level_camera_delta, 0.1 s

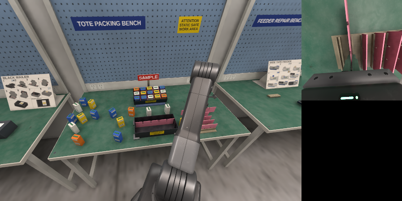R 399 677 688, 0 100 0, 13 0 -99, 2. Base. Camera 727, 0 64 77, 100 0 0

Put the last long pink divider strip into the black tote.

R499451500500500500498 B500500500
